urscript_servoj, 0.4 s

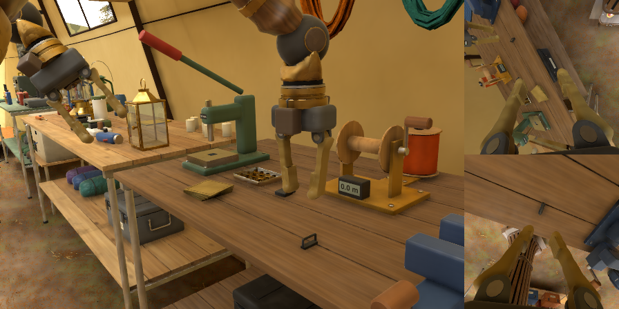R joints 125 -2 -42 97 49 -49 -24, 445 -443 114, -1 1 -100, -62 -78 0, 30. L joints 102 12 82 84 115 53 -92, 486 -110 214, 1 -57 -82, -39 75 -53, 55. Torso joints 374. Camera -99 -425 303, 96 16 -25, 15 -99 -6
servoj([2.1855, -0.0427, -0.7291, 1.6855, 0.8491, -0.8598, -0.4128]) # right
rq_move(178) # right
servoj([1.7874, 0.2172, 1.4309, 1.4599, 2.0158, 0.9301, -1.6036]) # left
rq_move(114) # left
set_torso([0.374])

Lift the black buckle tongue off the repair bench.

servoj([2.0459, 0.0127, -0.6847, 1.5734, 0.9065, -0.7939, -0.3092]) # right
servoj([1.7009, 0.2506, 1.4451, 1.4691, 1.9921, 0.7403, -1.5426]) # left
rq_move(122) # left
